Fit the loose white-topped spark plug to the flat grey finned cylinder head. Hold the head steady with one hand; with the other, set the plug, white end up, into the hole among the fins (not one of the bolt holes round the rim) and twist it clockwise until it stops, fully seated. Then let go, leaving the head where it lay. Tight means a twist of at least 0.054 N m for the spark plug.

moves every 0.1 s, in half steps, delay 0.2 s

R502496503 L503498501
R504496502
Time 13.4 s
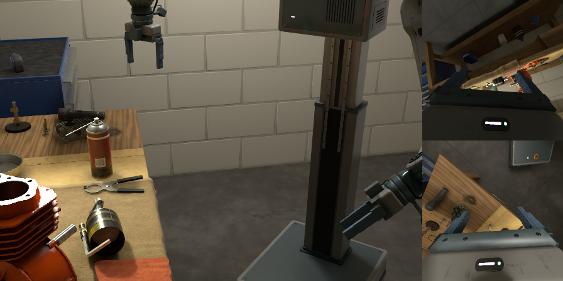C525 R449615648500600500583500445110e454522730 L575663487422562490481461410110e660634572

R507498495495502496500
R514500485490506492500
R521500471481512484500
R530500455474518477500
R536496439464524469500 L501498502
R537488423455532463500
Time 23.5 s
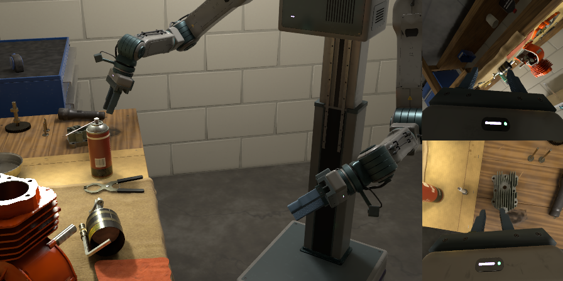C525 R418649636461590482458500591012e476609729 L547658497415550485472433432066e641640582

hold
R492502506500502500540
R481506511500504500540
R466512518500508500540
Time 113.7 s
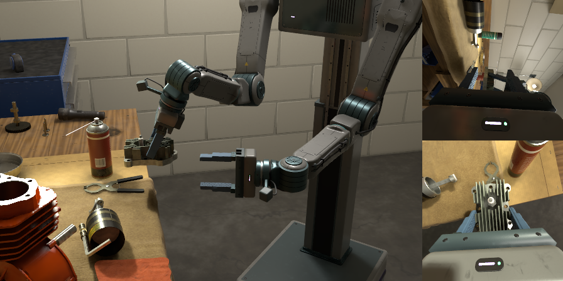C525 R461646562458591497493500600073e530633637 L495644522400500507500400500066e605635589

R479502648501484502500
R470502647500484500500
R462502645500482500500
R454500641500482500500
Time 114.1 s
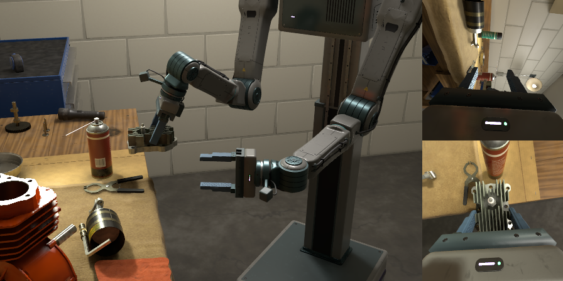C525 R459648585458591493484500599073e525642658 L495644522400500507500400500066e605635589

R444500638501482502500
R436500632501482502500
R424502625501482502500
R414500618501484502500
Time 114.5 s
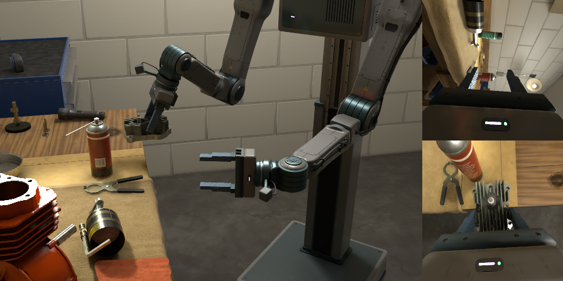C525 R452649607459591489475500597073e509641687 L495644522400500507500400500066e605635589

R401500607500484500500
R391498595500484500500
R383498583500486500500
R377498575501486502500
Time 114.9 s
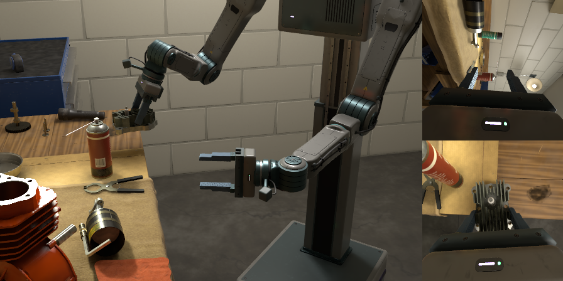C525 R438650625460591485466500594073e489626716 L494644522400500507500400500066e605635589

R374498570501486502500
R371496567501486502500
R371496567501486502500
R368496566499486503500
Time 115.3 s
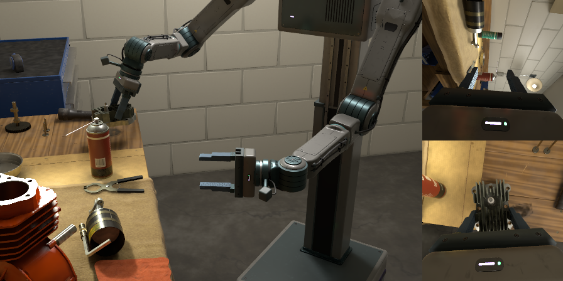C525 R418651637462591483458500591073e475608730 L494644522400500507500400500066e605635589

R376502564499486503500
R389514557499488503500
R414532545499490503500
R444554531
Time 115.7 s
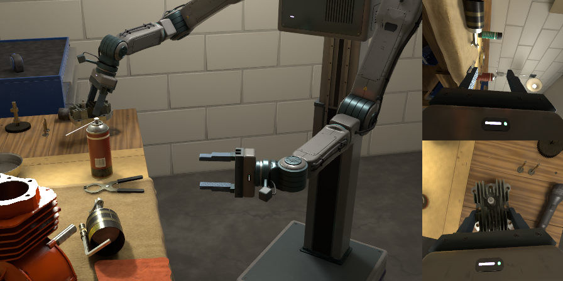C525 R398653647464591480451500587073e469597733 L494644522400500507500400500066e605635589

R471568518
R491568508
R501556502
R506540501
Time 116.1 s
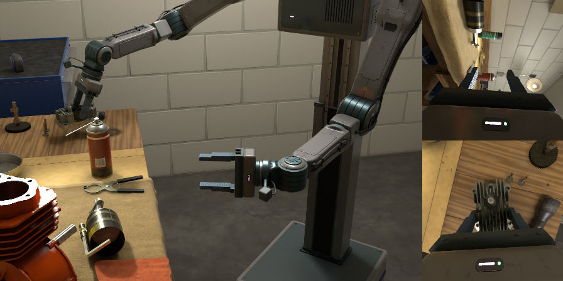C525 R388661652464591478448500586073e471602730 L494644522400500507500400500066e605635589

R506528501500500500500
R506520501
R504514499
hold
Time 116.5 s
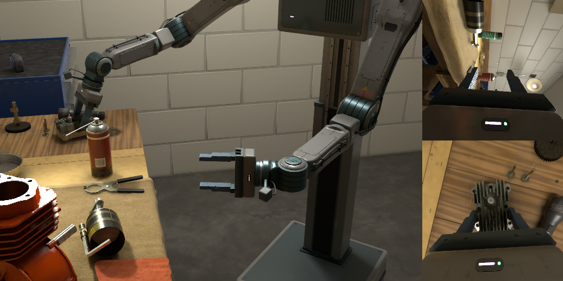C525 R388669653464591478448500586073e473606727 L495644522400500507500400500066e605635589

R504498499
hold
hold
hold
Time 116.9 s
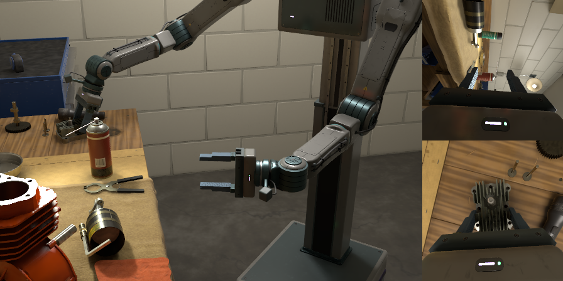C525 R388671652463590478448499586073e473607727 L495644522400500507500400500066e605635589

hold
R504496499 L503498498
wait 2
R503496498 L503498498
hold
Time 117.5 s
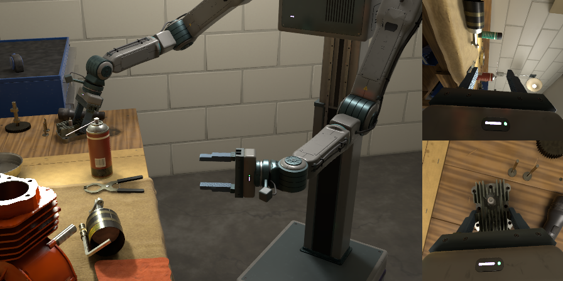C525 R388671652463590478448499586073e473607727 L495644522400500507500400500066e605634589

hold
L503498501
R503496501500500500521
hold
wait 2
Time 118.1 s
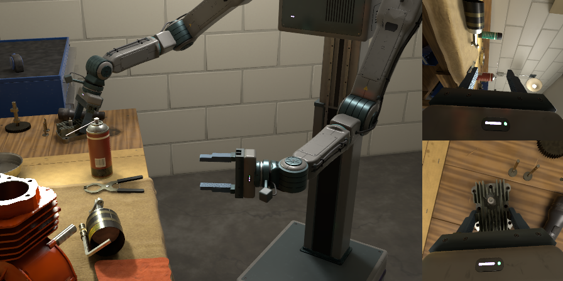C525 R388671652463590478448500586073e473608726 L495644522400500507500400500066e605634588

hold
hold
R504494502
R508482504
R515466507
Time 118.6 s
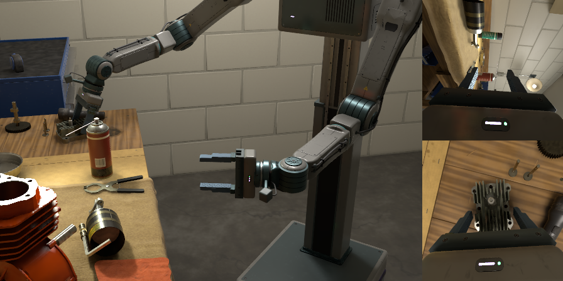C525 R388671652463591478448500586094e473608726 L495645522400500507500400500066e605634589

R520444511
R525424515
R521406512
R516392509
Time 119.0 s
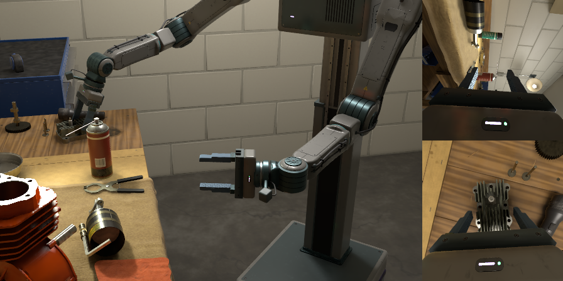C525 R390666653463590478449500586094e472602732 L495645522400500507500400500066e605634589

R509388503
R506392501
R504408499
R503428501
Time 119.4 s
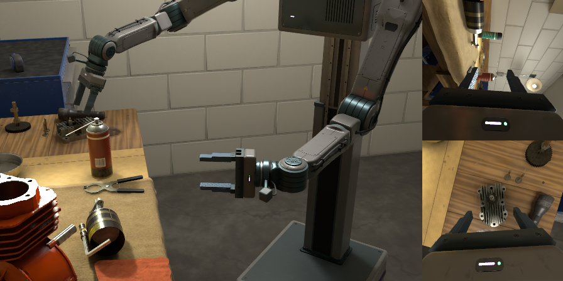C525 R392650654463590478449499586094e466586738 L495644522400500507500400500066e605634589

R504454502
R504474502
hold
hold
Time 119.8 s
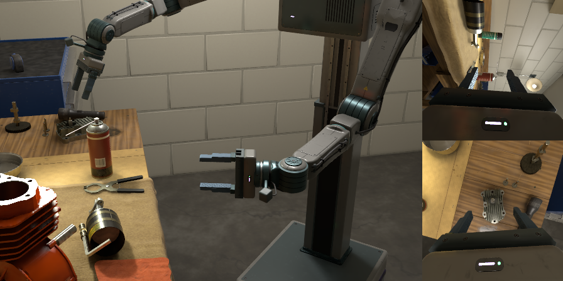C525 R392640654463591479448499586094e463577740 L495644522400500507500400500066e605634588

hold
hold
hold
hold
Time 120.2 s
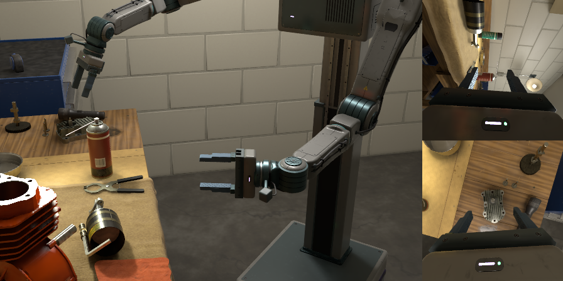C525 R392639654463591478448500586094e463576740 L495645522400500507500400500066e605634589

R502496503
hold
hold
hold
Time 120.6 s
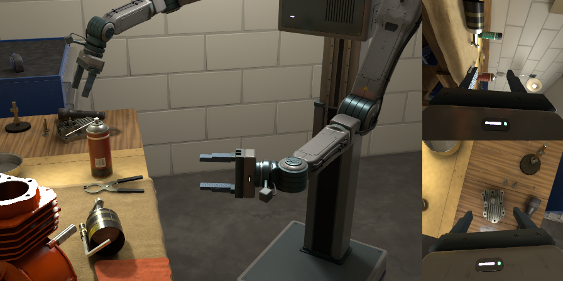C525 R392639654463591478448500586094e463576740 L495644522400500507500400500066e605634589

hold
hold
hold
hold
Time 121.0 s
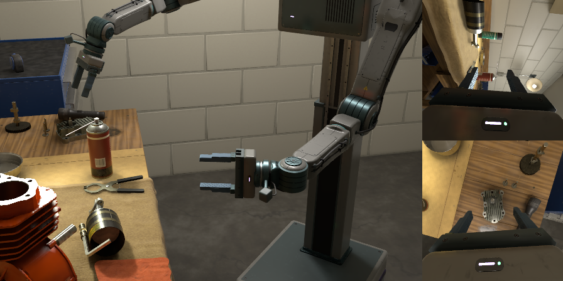C525 R392639654463591478448500586094e463576741 L495645522400500507500400500066e605634589

hold
hold
hold
hold
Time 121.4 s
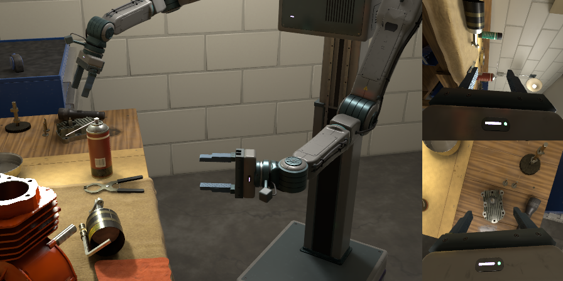C525 R392639654463591478448500586094e463576741 L495645522400500507500400500066e605634589

hold
hold
hold
hold
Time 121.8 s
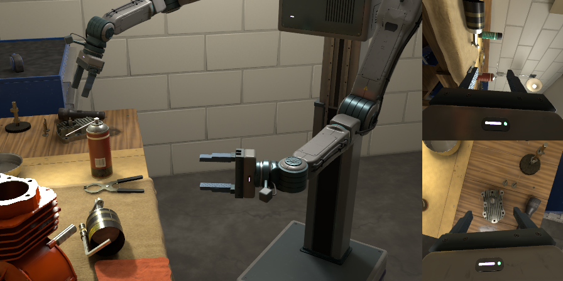C525 R392639654463591478448500586094e463576741 L495645522400500507500400500066e605634589

hold
hold
hold
hold
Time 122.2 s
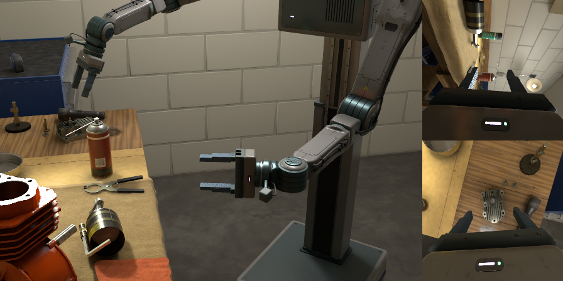C525 R392639654463591478448500586094e463576741 L495645522400500507500400500066e605634589

done
